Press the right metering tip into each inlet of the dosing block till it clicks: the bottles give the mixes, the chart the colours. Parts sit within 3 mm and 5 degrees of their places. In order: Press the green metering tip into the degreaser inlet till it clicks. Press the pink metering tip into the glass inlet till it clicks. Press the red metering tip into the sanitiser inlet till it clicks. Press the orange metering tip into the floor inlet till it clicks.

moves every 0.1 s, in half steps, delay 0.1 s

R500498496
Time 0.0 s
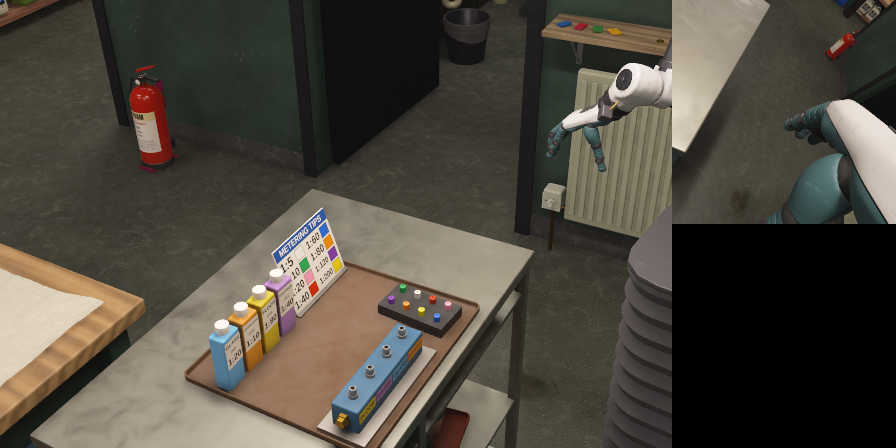C534 R612751666500600500422500562096t515488623i521606624m504606625r487607622l472604602e679642673

B500502503
B500506512
B500512525
R493496495 B501519538
B501526549
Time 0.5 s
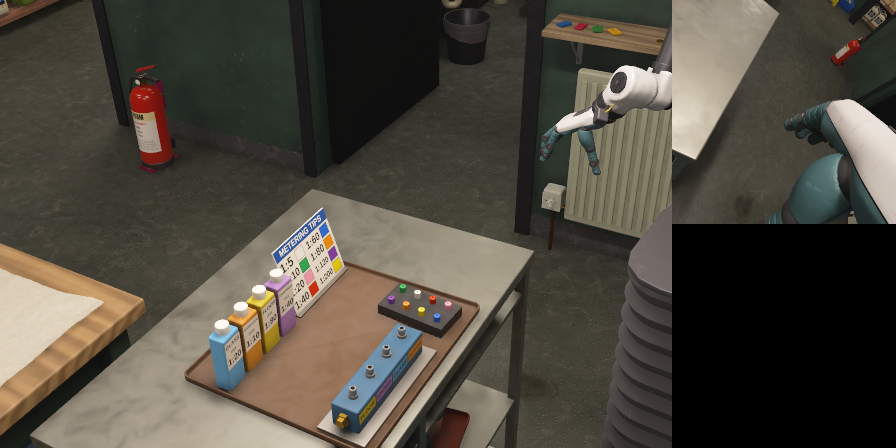C534 R603751659500600499418500557096t515488623i521606624m504606625r487607622l472604602e669641670

B500531558
B500534566
B500537574
B499539578
B499541580
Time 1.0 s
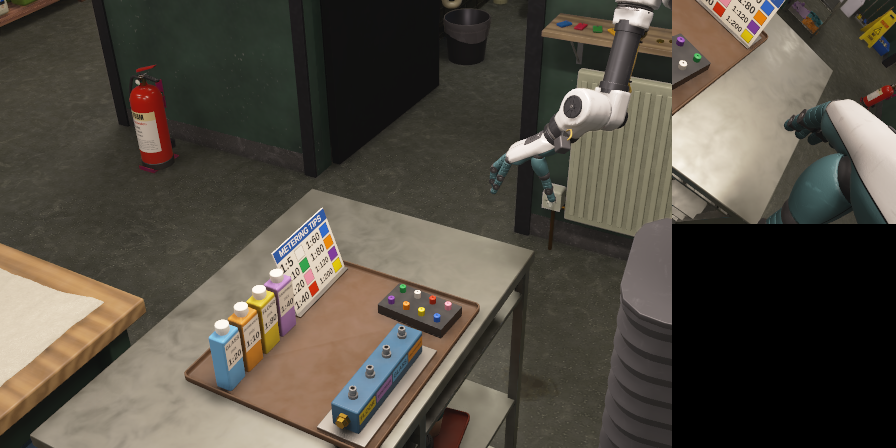C534 R569751624500600499405501532096t515488623i521606624m504606625r487607622l472604602e633642655

B499541580
B499539578
B499538574
B500535568
B500530559
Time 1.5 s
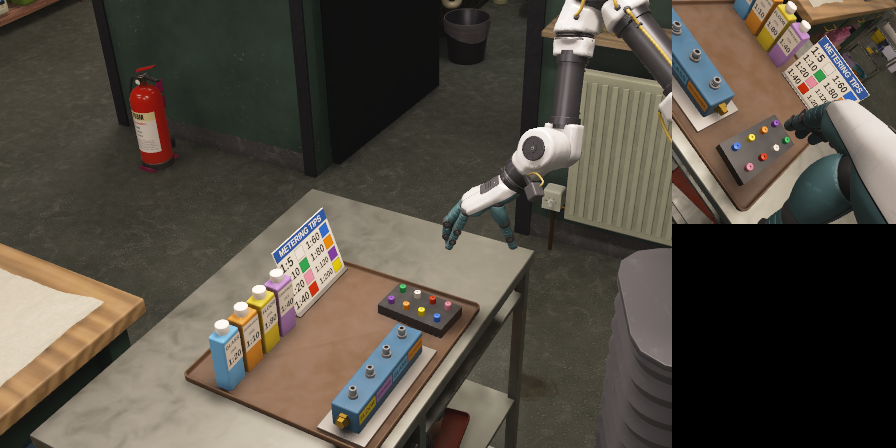C534 R548751585500600500400500508096t515488623i521606624m504606625r487607622l472604602e600642629

B500525549
B500520539
B501513527
B501506514
R502498502
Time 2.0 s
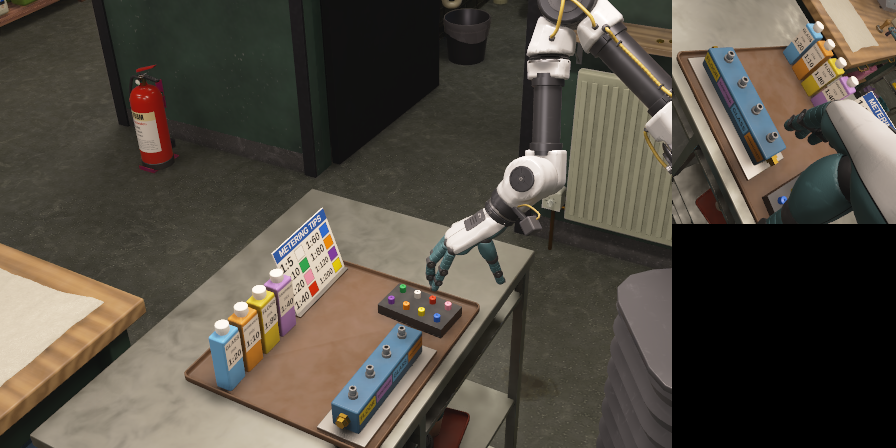C534 R541751563500600500400500495096t515488623i521606624m504606625r487607622l472604602e587642614

hold
hold
hold
hold
hold
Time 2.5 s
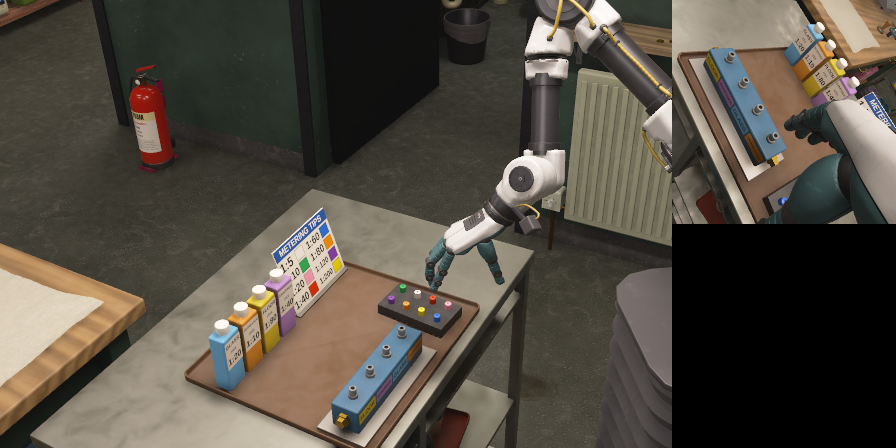C534 R541751564500600500400500496096t515488623i521606624m504606625r487607622l472604602e587642614

hold
hold
hold
hold
Ri501500500r500489501l500498501
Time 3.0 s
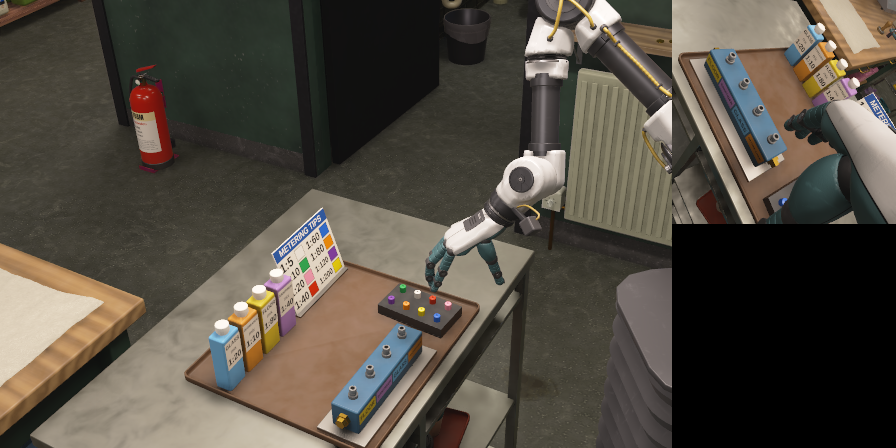C534 R541751564500600500400500496096t515488623i521606624m504606625r487606622l472604602e587642614

Ri502500500m501500500r500458494l502476507
Rm502500500r502436467l506446496
Ri502500500m502500500r503448447l507438468
Rr502475456l504461454
Rl502488462
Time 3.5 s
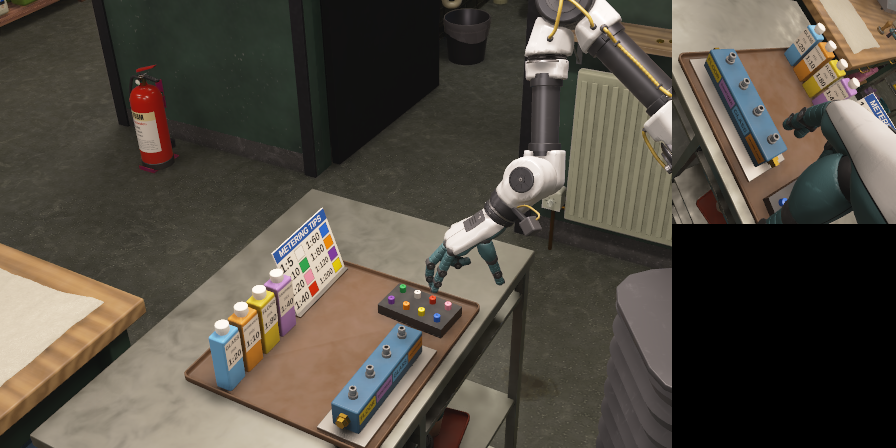C534 R541751564500600500400500496096t515488623i524605624m506606625r490539575l478538577e587642614

hold
Rr500501495l501501494
hold
R496494500500500502500l500500499
R487488507503500506500
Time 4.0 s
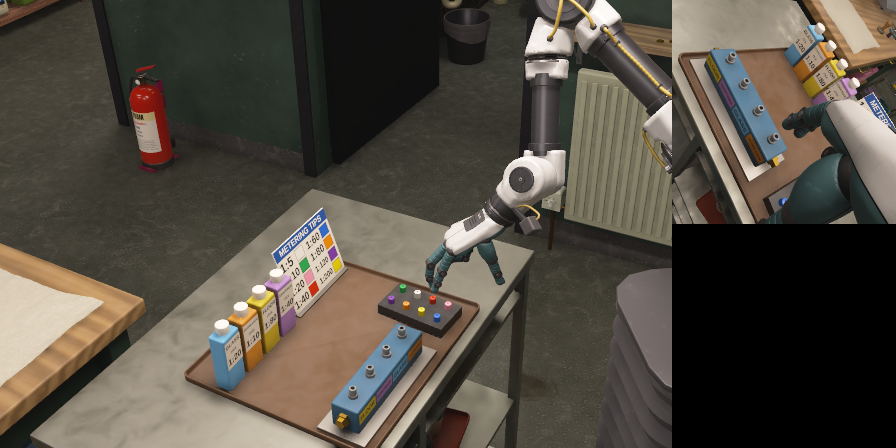C534 R541751564500600500400500496096t515488623i524605624m506606625r490540567l479539560e587642614

R478480518503502508500
R469474527503504512500
R462468536503504514500
R457462545506506517500
R454458555508506517500
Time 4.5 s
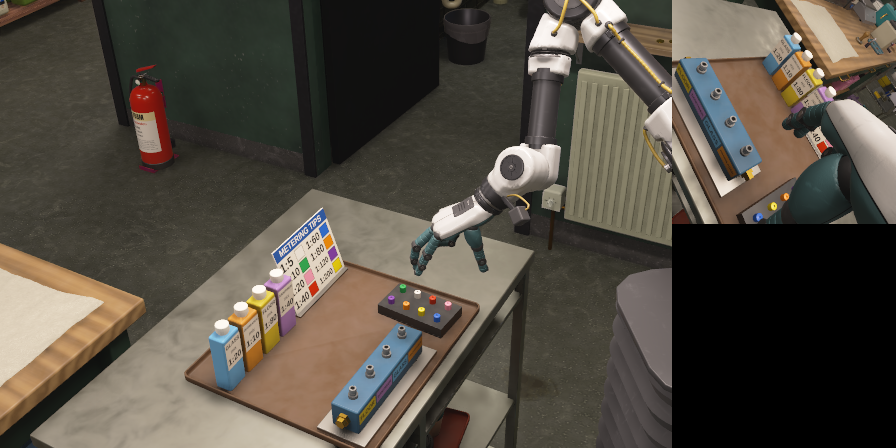C534 R531744574488599504401488499096t515488623i524605624m506606625r490540567l479539560e594645622

R455456565508508519500
R456456573508510519500
R459456583510512517500
R463458588510514515500
R468462592509514513500
